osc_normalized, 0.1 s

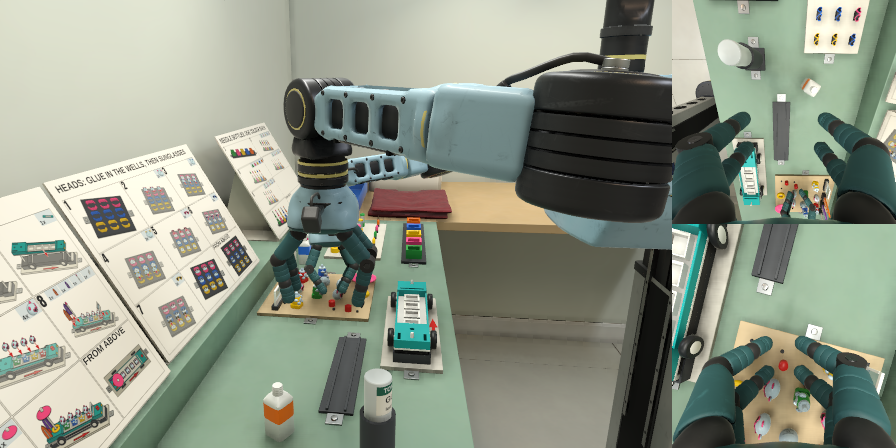R 504 -71 59, -10 33 -94, 96 28 0, 22, tips 19 -19 131, 19 19 131, -19 19 131, -19 -19 131. L 453 259 201, 0 0 -100, 100 2 0, 69, tips 19 43 131, 19 -43 131, -19 -43 131, -19 43 131. Base. Camera 345 814 450, 16 -95 -28, -99 -16 -1

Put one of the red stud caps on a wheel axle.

[-0.007, -0.005, -0.050, 0.000, 0.000, 0.000, 0.60, 0.000, 0.000, 0.000, 0.000, 0.000, 0.000, 0.000, 0.000, 0.000, 0.000, 0.000, 0.000, 0.000, 0.000, 0.000, 0.000, 0.000, 0.000, -0.24, 0.000, 0.000, 0.000, 0.000, 0.000, 0.000, 0.000, 0.000, 0.000, 0.000, 0.000, 0.000, 0.000, 0.000, 0.000]
